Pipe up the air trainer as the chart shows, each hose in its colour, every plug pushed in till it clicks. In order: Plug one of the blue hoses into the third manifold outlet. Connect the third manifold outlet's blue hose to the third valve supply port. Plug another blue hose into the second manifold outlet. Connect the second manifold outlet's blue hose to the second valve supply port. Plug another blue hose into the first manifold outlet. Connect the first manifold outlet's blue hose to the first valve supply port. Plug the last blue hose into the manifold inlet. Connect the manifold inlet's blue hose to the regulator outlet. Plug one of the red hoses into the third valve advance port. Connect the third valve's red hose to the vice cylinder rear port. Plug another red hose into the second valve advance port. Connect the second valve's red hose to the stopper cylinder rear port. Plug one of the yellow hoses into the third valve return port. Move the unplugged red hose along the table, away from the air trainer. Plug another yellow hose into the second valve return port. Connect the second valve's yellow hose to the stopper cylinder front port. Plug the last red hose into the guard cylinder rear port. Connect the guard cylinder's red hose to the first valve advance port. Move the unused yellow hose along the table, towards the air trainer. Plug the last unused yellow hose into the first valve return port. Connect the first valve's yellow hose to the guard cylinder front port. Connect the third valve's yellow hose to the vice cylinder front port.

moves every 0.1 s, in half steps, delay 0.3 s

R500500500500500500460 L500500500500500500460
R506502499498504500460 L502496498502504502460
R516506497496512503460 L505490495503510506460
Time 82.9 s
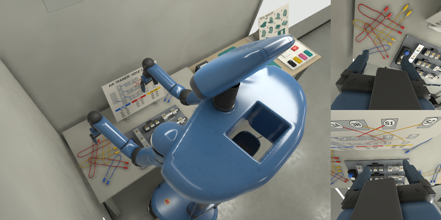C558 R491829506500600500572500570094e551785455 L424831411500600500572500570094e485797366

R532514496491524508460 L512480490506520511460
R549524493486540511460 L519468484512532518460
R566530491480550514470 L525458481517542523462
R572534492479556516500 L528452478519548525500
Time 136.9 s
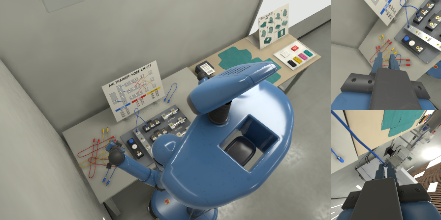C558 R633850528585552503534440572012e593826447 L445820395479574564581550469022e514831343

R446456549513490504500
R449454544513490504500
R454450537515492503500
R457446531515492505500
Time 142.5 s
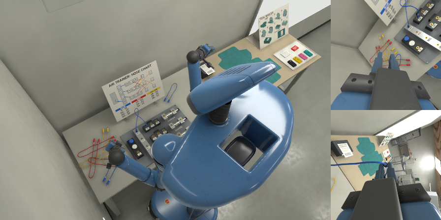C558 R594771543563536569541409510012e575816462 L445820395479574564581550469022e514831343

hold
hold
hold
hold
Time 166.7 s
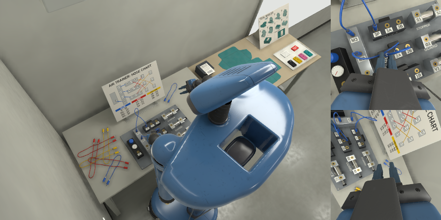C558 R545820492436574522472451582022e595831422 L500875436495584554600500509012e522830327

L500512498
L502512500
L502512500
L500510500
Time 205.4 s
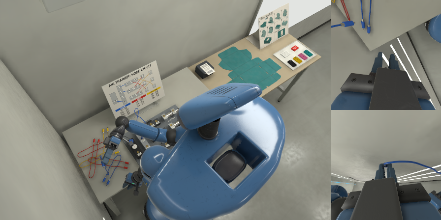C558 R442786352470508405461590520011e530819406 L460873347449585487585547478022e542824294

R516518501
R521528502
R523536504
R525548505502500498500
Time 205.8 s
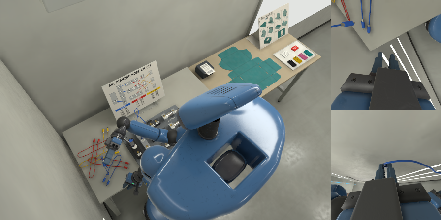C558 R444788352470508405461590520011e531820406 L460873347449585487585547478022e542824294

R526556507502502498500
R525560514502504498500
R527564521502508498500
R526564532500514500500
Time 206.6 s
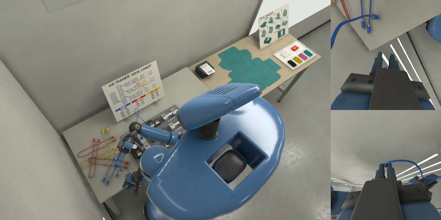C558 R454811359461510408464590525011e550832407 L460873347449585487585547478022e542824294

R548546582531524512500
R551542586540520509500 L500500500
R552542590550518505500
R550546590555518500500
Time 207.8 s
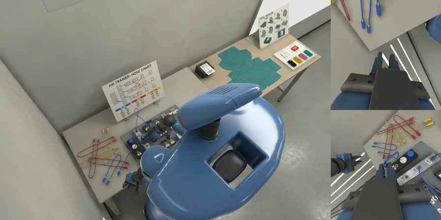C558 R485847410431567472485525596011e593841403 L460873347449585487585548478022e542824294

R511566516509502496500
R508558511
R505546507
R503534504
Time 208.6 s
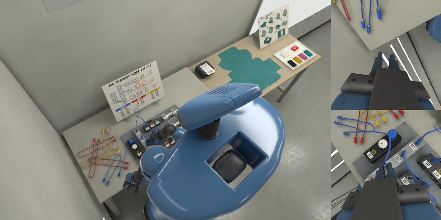C558 R490873419439579494490499600011e601840400 L460873347449585487585548478022e542824294

hold
R500500500
hold
hold
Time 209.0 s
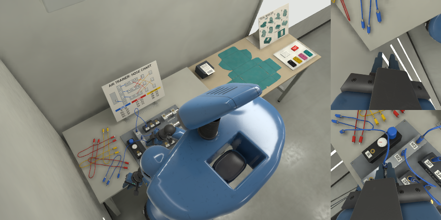C558 R490875419439579494490500600011e602840400 L460873347449585487585548478022e542824294

hold
hold
hold
hold
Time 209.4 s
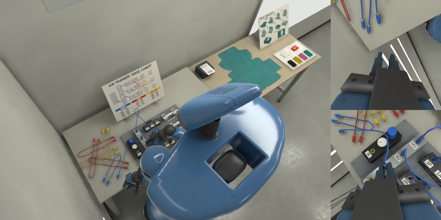C558 R490875419439579494490500600011e602840400 L460873347449585487585547478022e542824294

hold
R502502500500500502500
R502506502499500504500
R504508501499500504500
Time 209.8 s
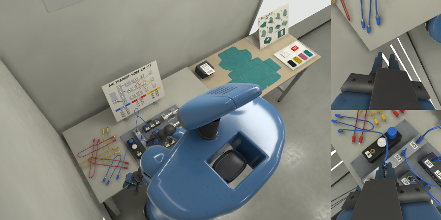C558 R490875419439579494490500600011e602840400 L460873347449585487585548478022e542824294

R504508499
R502510500500502502500
R500512500
R502512500
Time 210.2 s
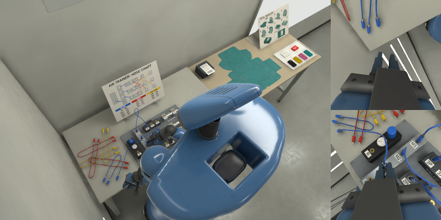C558 R491877419437578494490500600011e603840400 L460873347449585487585547478022e542824294

R502512500
R502512500
hold
hold
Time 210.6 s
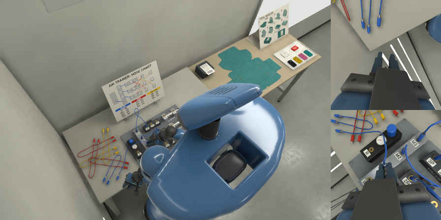C558 R491878419436577495491499600011e604840399 L460873347449585487585548478022e542824294

hold
R502516500
R504524499
R504528499
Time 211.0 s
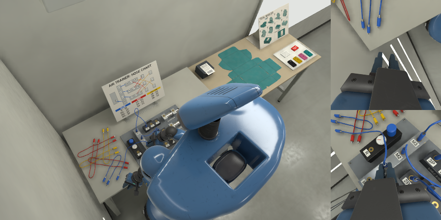C558 R491879419436577495491499600011e605840399 L460873347449585487585548478022e542824294

R504530499
R502516500
R502506500
R502504500
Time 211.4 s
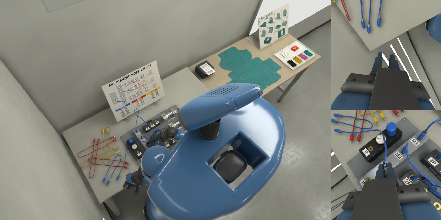C558 R491880419435576495491499600011e605840399 L460873346449585487585548478022e542824294

hold
hold
R500500500500500500500
hold
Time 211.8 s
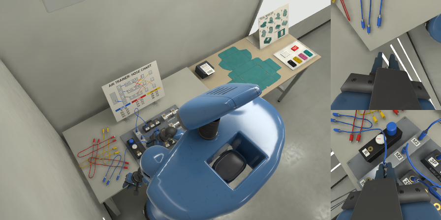C558 R491880419436577495491499600011e605840399 L460873347449585487585547478022e542824294

hold
hold
R500500500500500500511
hold
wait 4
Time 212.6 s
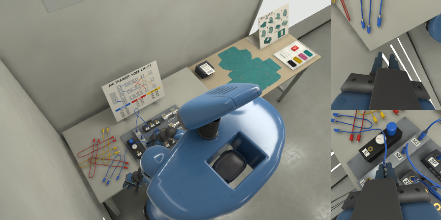C558 R491880419436577495491500600011e605840399 L460873347449585487585548478022e542824294

R502498500
R508494500500500498500
R515486503501500496500
R527472503502498487500
R539456503501500475500
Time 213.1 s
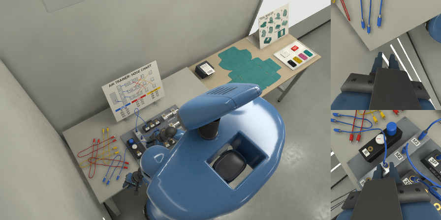C558 R491880419436577495491500600022e605840399 L460873347449585487585547478022e542824294

R542442504501500461500
R542434504499500453500
R532434498483506463500
R519436492462514481500
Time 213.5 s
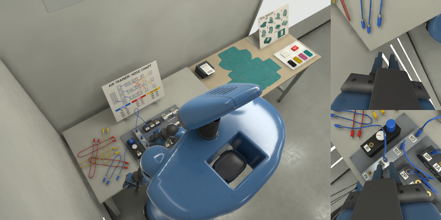C558 R497874420444583495491500600022e604840399 L460873347449585487585548478022e542824294

R506438489445518498500
R495440487437522510500
R487440484438524514500
R482440479441522511500
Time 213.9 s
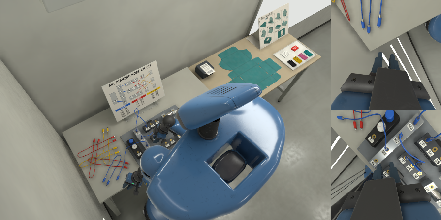C558 R503860419465592484497515599022e591841403 L460873347449585487585547478022e542824294

R469450467445520502500
R455466458448518494500
R445490449450516483500
R440510444450516475500
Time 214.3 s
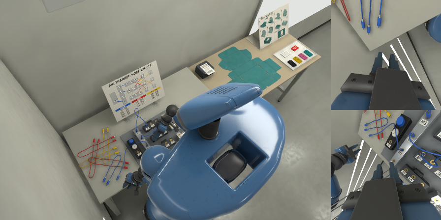C558 R501847416453574452509558581022e588841405 L460873347449585487585548478022e542824294

R440526440452514464500
R442536442459512457500
R442540444466512451500
R440540444469514447500
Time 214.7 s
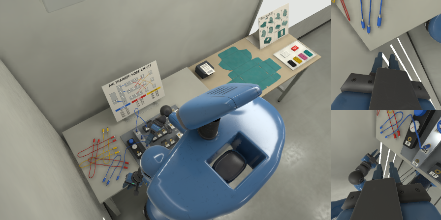C558 R490844405452557433527582551022e582841408 L460873347449585487585547478022e542824294

R440540444473518446500
R440542444478522447500
R438542445482526447500
R437542447486532448500
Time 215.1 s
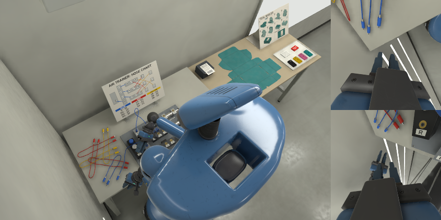C558 R477852393465551421560576523022e570839411 L460873347449585487585548478022e542824294

R435546447492534449500
R435550445496534450511
R437552449507532452500
R444556454517528452500
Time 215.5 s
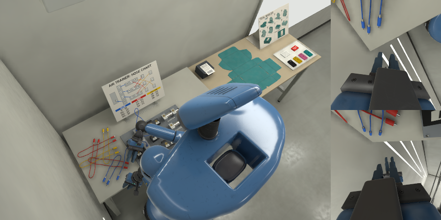C558 R463861380470551419588547498022e558835411 L460873347449585487585548478022e542824294

R454558464521522459500
R466558474519514470500
R481550485513508483500
R493538495
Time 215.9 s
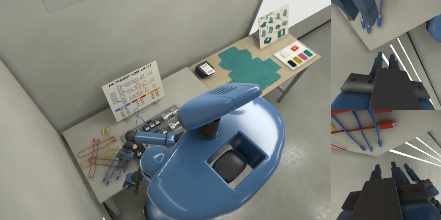C558 R449872369474564428596512477033e544829407 L460873347449585487585548478022e542824294

R498528500
R500516500
hold
R500502500
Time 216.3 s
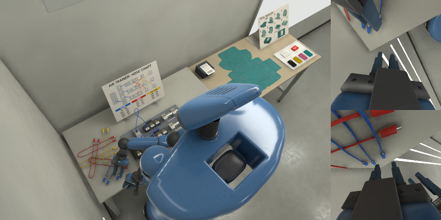C558 R444883365480574435595500470033e534822404 L460873347449585487585547478022e542824294

hold
hold
hold
R502500500500500498500
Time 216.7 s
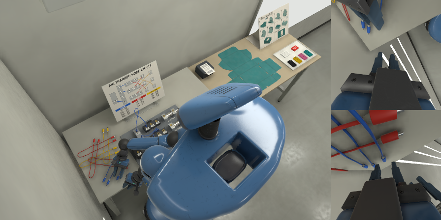C558 R444885365480574436595500470033e534822404 L460873347449585487585548478022e542824294

R500500500500500498490
R498502500492502502500
R498504500485504505500
R498506500481504506500
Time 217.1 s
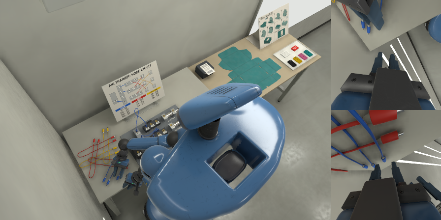C558 R444885365480574436595500470033e533822404 L460873347449585487585548478022e542824294

R498506500481504506500
R498506500487504505500
R500510500494502503500
R500510500
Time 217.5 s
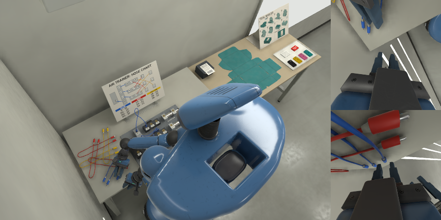C558 R444886365476565428595499468023e533821405 L460873347449585487585547478022e542824294

R500510500
R500510500
R500510500
R500508500
